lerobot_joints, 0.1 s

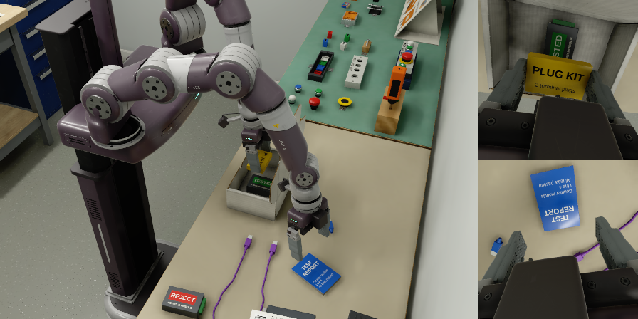R joints -3 62 2 88 -14 18 41, 556 -176 103, 18 -7 -98, -41 -91 -1, 94. L joints -29 5 71 89 -36 8 63, 347 55 124, 17 0 -99, -2 -100 -1, 79. Torso joints 861. Base. Camera 664 -953 1059, -27 70 -66, 94 35 0
{"right_j1.pos": -3.5, "right_j2.pos": 62.3, "right_j3.pos": 1.6, "right_j4.pos": 88.3, "right_j5.pos": -14.1, "right_j6.pos": 18.4, "right_j7.pos": 41.0, "right_grip.pos": 100, "left_j1.pos": -28.6, "left_j2.pos": 5.2, "left_j3.pos": 70.8, "left_j4.pos": 88.8, "left_j5.pos": -36.4, "left_j6.pos": 8.3, "left_j7.pos": 63.4, "left_grip.pos": 84, "t1.pos": 860.7, "forward.pos": 0.0, "left.pos": 0.0, "turn_left.pos": 0.0}

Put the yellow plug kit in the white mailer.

{"right_j1.pos": -3.0, "right_j2.pos": 65.8, "right_j3.pos": 1.3, "right_j4.pos": 84.8, "right_j5.pos": -13.6, "right_j6.pos": 18.6, "right_j7.pos": 40.0, "right_grip.pos": 100, "left_j1.pos": -28.1, "left_j2.pos": 8.1, "left_j3.pos": 72.0, "left_j4.pos": 84.9, "left_j5.pos": -36.9, "left_j6.pos": 8.1, "left_j7.pos": 63.9, "left_grip.pos": 82, "t1.pos": 860.6, "forward.pos": 0.0, "left.pos": 0.0, "turn_left.pos": 0.0}
